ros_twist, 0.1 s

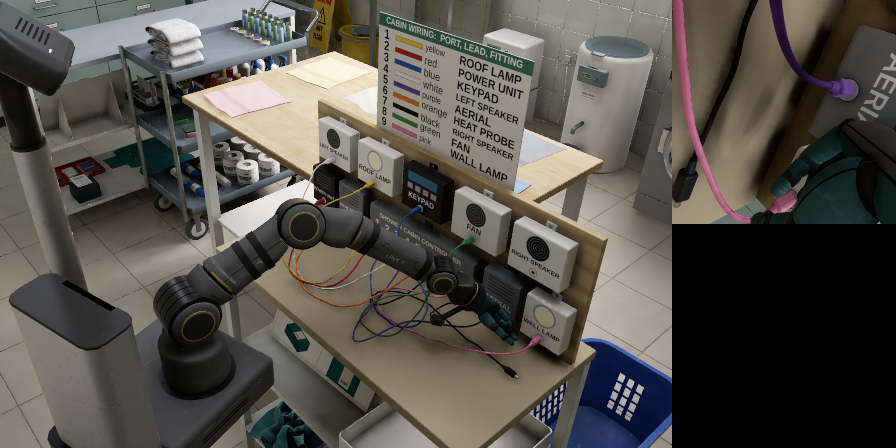R 504 -474 68, -15 -84 -51, 92 6 -38, 8, tips 13 25 105, 13 54 105, 5 37 62. Base. Camera -546 -762 1054, 68 48 -56, 57 -82 -1

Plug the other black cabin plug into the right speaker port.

twist: {linear: {x: -0.002, y: 0.013, z: -0.059}, angular: {x: 0.32, y: -0.77, z: -0.72}}
gripper: {position: 0.008}
thumb: {thumb_x: 0.000, thumb_y: 0.000, thumb_z: 0.000}
index: {index_x: 0.000, index_y: 0.000, index_z: 0.000}
middle: {middle_x: 0.000, middle_y: 0.000, middle_z: 0.000}
cmd_vel: {linear: {x: 0.000, y: 0.000}, angular: {z: 0.00}}
